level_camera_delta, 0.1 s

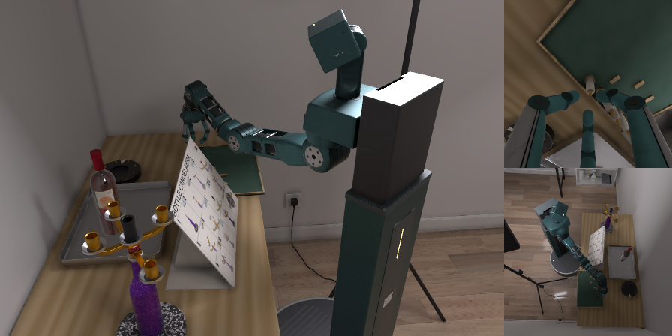R -243 779 1492, 0 100 0, 42 0 -91, 31, tips 0 -24 152, 21 12 152, -21 12 153. Base. Camera 901, -1 52 85, 100 2 0

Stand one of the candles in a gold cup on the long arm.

R502505500500500500501t500500500i500500500m500500500
